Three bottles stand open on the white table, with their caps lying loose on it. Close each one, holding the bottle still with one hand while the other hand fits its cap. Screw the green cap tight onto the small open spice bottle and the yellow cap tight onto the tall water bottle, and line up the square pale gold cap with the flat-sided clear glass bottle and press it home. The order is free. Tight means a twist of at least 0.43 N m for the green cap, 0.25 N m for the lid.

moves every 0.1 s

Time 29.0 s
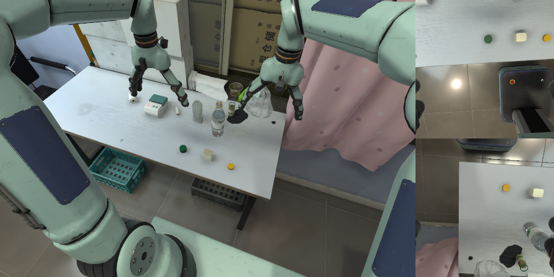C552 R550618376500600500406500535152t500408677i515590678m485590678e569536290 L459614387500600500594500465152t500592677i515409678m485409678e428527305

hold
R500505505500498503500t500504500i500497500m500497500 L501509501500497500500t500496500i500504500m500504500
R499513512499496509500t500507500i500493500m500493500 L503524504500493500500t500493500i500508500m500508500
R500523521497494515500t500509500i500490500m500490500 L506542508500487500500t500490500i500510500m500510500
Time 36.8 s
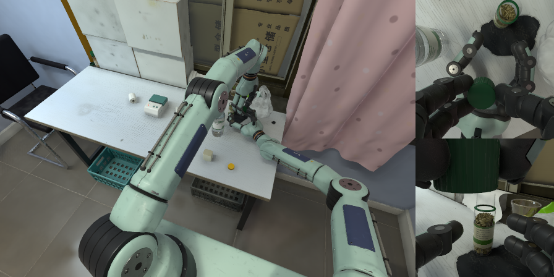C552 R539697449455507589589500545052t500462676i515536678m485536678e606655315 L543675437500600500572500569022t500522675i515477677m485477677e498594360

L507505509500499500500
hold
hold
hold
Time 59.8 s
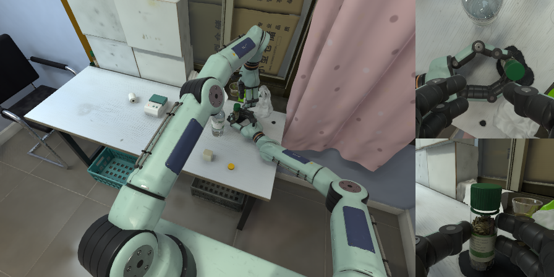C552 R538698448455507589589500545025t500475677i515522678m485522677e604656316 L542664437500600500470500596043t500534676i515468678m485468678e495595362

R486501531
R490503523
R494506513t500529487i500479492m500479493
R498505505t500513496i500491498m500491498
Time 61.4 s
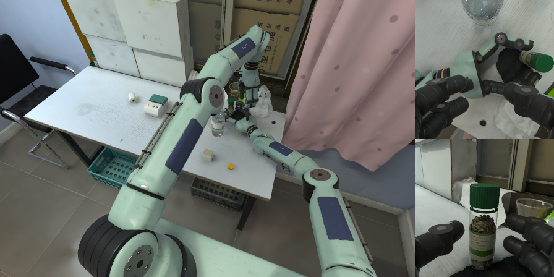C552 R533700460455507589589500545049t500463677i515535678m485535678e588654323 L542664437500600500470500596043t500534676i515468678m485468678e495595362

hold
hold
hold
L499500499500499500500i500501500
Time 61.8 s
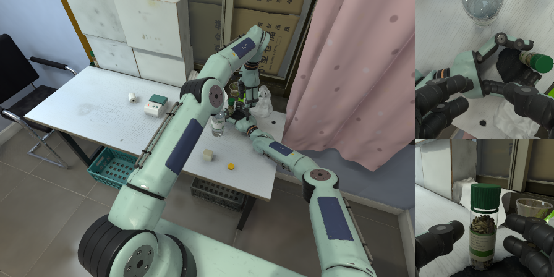C552 R533700460455507589589500545049t500463677i515535678m485535678e588654323 L542664437500600500470500596043t500534676i515468678m485468678e495595362

L498501494500495500500t500499500i500502500m500501500e487488504
L497503489500491500500t500496499i500504499m500503499e479478503
L496503486500489500500t500499500i500501500m500501500
L496504484500489500500i500499500
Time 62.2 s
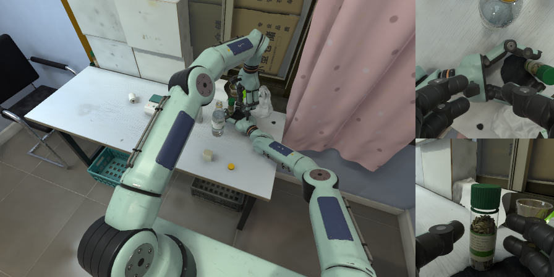C552 R533700460455507589589500545049t500463677i515535678m485535678e588654323 L541665433500600500458500591039t500532676i515471678m485469678e489588362

L495506481500485500500
L494508475500481499500
L493509471500479499500e483469492
R501500498t500499500i500502500m500502501 L492510470499477500500e491469487
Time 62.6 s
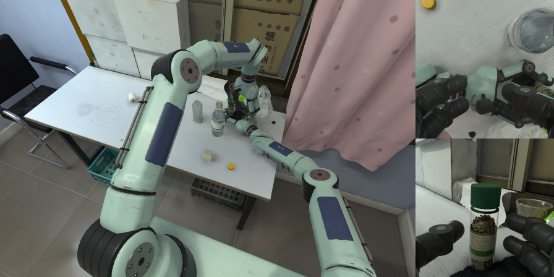C552 R533700460455507589589500545050t500463677i515535678m485535678e588654323 L538669422500600501435500576041t500532676i515469678m485469678e480576360

R506499490t500495500i500506500m500505501 L491512466499473500500e498467482
R510499481t500492500i500509500m500508500 L490514461500470500500e503464477
R515494473500497500500t500490500i500510500m500510500 L488515456500466500500e510463472
R520485466500492500500t500489500i500511500m500511500 L488516451499463500500e518464467
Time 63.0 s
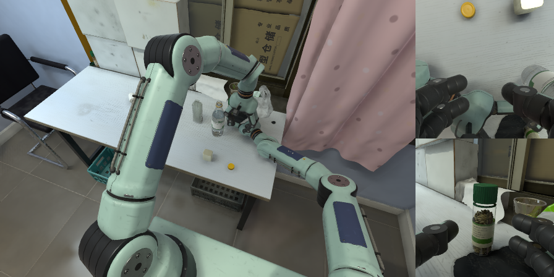C552 R538698452453507588588500547068t500454677i515544678m485544678e599655318 L534675405500600501408500539041t500532676i515469678m485469678e481561351

R524480462501488500500t500490500i500510500m500510500 L486518450499461500500e523469465
R521477463501484500500t500494500 L487517453500463500500e520475468
R516474466500481500500 L488516456500465500500e514481474
R505471468500478500500 L488520457499463500500e514488480
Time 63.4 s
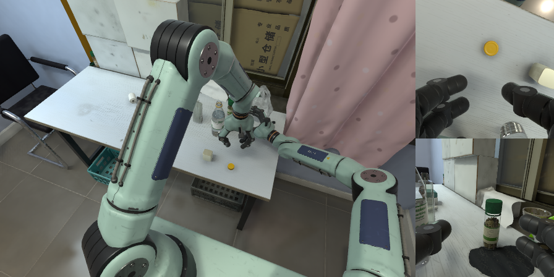C552 R545688437435506576576499565083t500446677i515552678m485552678e616639314 L528683386501600501401501487041t500532676i515469678m485469678e489550338

R492470467500476501500 L488526458499460500500
R483473470500478501500 L492530471499464501500
R481478476500482500500 L496532487500470501500
R486487486500488500500 L499523497500482500500
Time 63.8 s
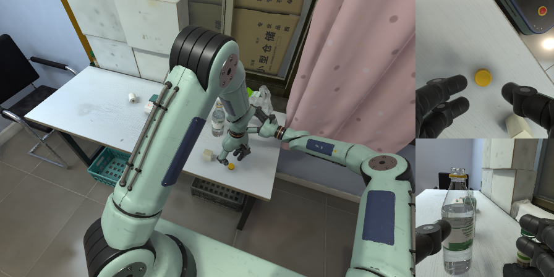C552 R539679426419505558558500581084t500446677i515553678m485552678e616624316 L526694376500600500417500444041t500533676i515469678m485469678e498551334

R494495494 L500509500
hold
L501499500500500500500
L501500500
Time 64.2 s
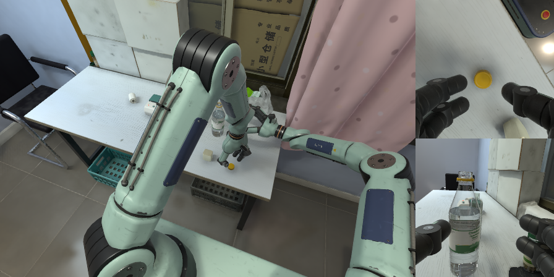C552 R538678424416505554554500584084t500446677i515553678m485552678e615622317 L526696376500600500420500439041t500533676i515469678m485469678e499552334

hold
L500504500
L500515500
L500524500
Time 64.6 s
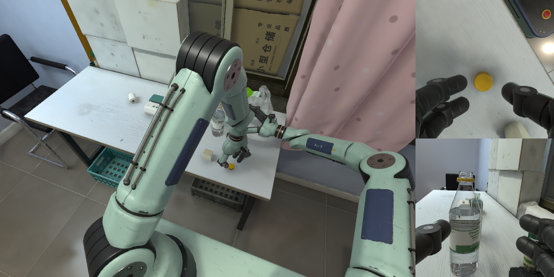C552 R538677424416505554554500584084t500446677i515553678m485552678e615622317 L526700376500600500420500439041t500533676i515469678m485469678e500554336

L501525500
L500520500
L500514500
L500509500
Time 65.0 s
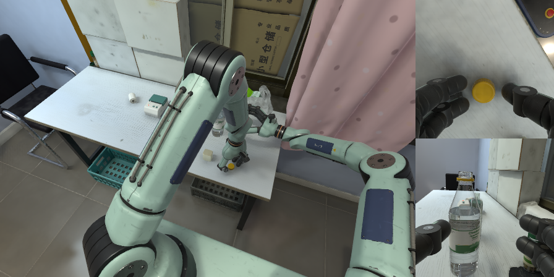C552 R538677424416505554554500584084t500446677i515553678m485552678e615622317 L526707376500600500420500439041t500533676i515469678m485469678e502560339

hold
hold
hold
Lt500498500i500502500m500502500
Lt500494500i500506500m500506500
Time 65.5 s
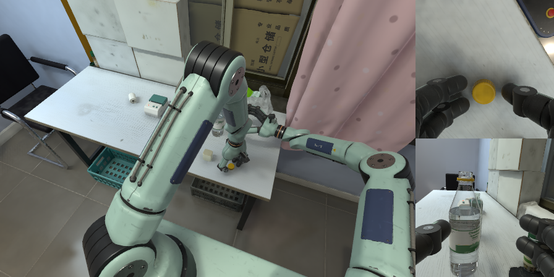C552 R538677424416505554554500584084t500446677i515553678m485552678e615622317 L526708376500600500420500439039t500532676i515470678m485470678e502561340

Lt500491500i500509500m500509500
Lt500489500i500511500m500511500
L500502500t500497500i500502500m500502500
Lt500486495i500510497m500511497
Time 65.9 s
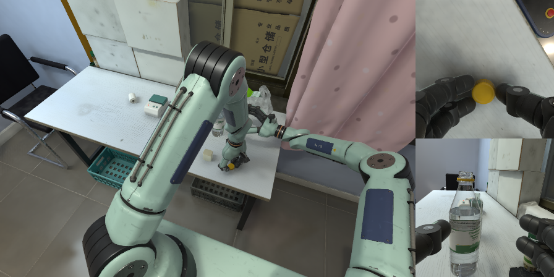C552 R538677424416505554554500584084t500446677i515553678m485552678e615622317 L526708376500600500420500439024t500524677i515478678m485477678e502561340

Lt500475489i500517493m500519493
Lt500471486i500522491m500524490
Lt500473487
Lt500472487i500522491m500525490
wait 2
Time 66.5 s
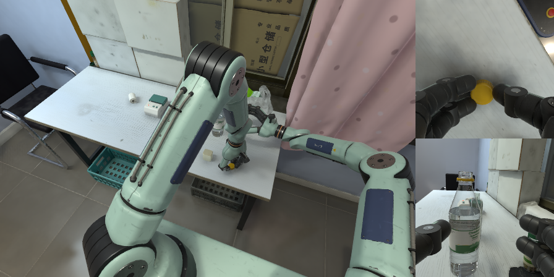C552 R538677424416505554554500584084t500446677i515553678m485552678e615622317 L526708376500600501420500439019t500521675i515481677m485478677e503561340

L499488499499487500500
L499473500499472500500
L500457500500459500500
L500449500500451500500
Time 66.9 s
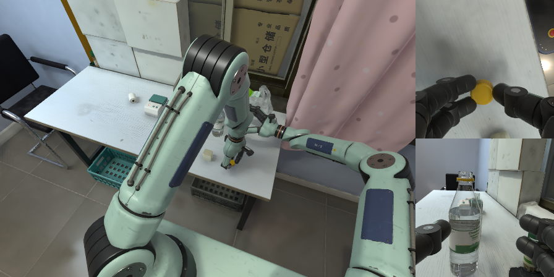C552 R538677424416505554554500584084t500446677i515553678m485552678e615622317 L526701376500600500439500421019t500521675i515481677m485478677e503554333

L500446501500447500500
L500448505500446501500e512479460
L500454513499446501500e516490468
R498500500 L500460523499445500500e517500479
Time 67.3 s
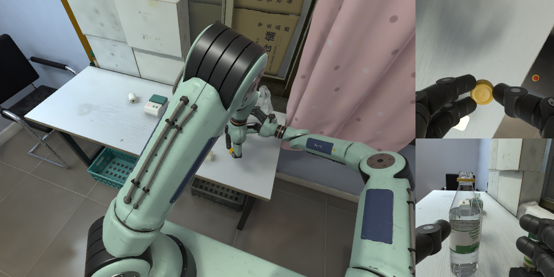C552 R538677424416505554554500584084t500446677i515553678m485552678e615622317 L526679377500600500511500401019t500521675i515481677m485478677e506545318

R487503497 L498468535500445500500
R475505494 L496473544500446501500
R470507492 L496476549500446501500
R472506492 L496478551500446500500
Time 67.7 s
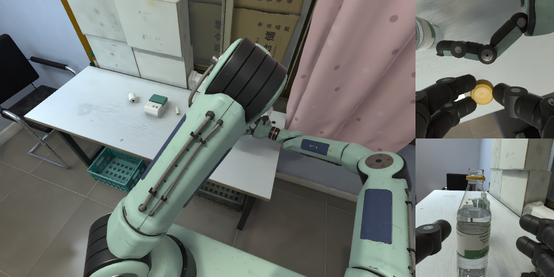C552 R529679422416505554554500584084t500446677i515553678m485552678e614624317 L525664395500600500585500447019t500521675i515481677m485478677e514551318

R482504494 L497479551500446500500
R493501498 L496479551500446500500
L496480550500448500500
L496481548500451500500
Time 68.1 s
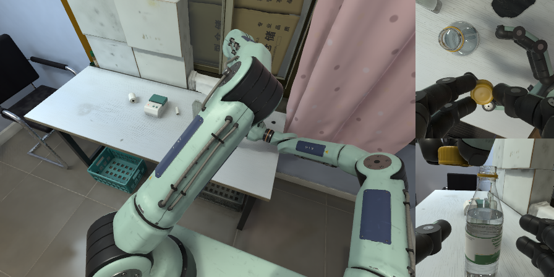C552 R525680421416505554554500584084t500446677i515553678m485552678e614625318 L523655416500600500598500522019t500521675i515481677m485478677e517565330

L496484542500457500500
L497487534501464500500
L498492521501477500500
hold
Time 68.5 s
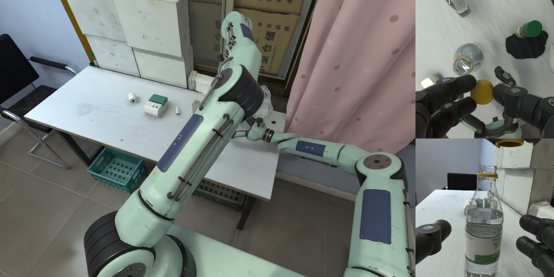C552 R525680421416505554554500584084t500446677i515553678m485552678e614625318 L523649430500600500574500567019t500521675i515481677m485478677e514576342

hold
hold
hold
R491504505
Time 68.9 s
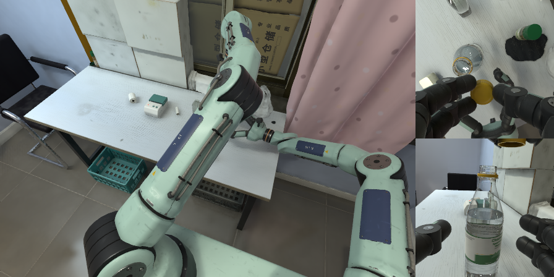C552 R525680421416505554554500584084t500446677i515553678m485552678e614625318 L522649430500600500573500568019t500521675i515481677m485478677e514576342

R482508511
R477509513
R479508513
R484505510 L500500500
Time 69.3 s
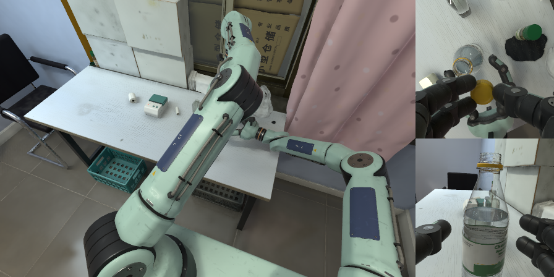C552 R517683426416505553553500585084t500446677i515553678m485552678e606629322 L522649430500600500573500568019t500521675i515481677m485478677e514576342

R488503507 L500500500500499500500
R493501504
L500500500500500500500
hold
